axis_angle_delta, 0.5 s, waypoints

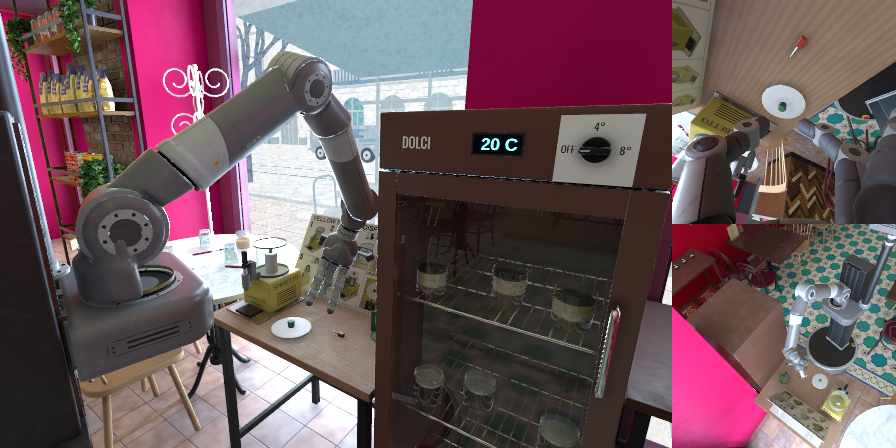R 583 183 174, -17 37 -91, -69 -70 -15, 35, tips 0 -31 175, 30 125 157, 0 28 178, -30 124 157. Base. Camera -32 -650 639, 60 76 -26, 78 -62 -1

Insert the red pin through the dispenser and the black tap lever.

position: 3.8 -4.6 -4.6; rotation: -0.02 0.50 -0.87 31.5; thumb: 0.0 0.0 0.0; index: 0.0 -0.1 0.0; middle: 0.0 0.0 0.0; ring: 0.0 0.0 0.0
